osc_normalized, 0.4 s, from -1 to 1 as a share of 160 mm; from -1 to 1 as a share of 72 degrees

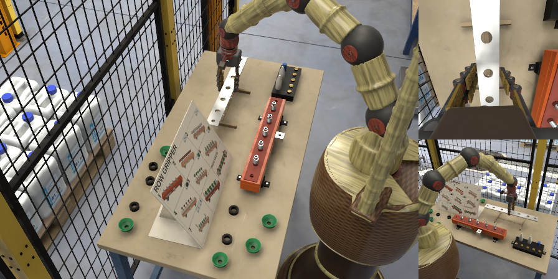R 705 -132 939, 2 0 -100, -94 -34 -1, 49. Base. Camera -142 1054 2136, 44 -54 -72, -79 -61 -2

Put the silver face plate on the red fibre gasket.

[-0.420, -0.091, 0.138, 0.000, 0.000, 0.000, 0.42, 0.000, 0.000, 0.000]
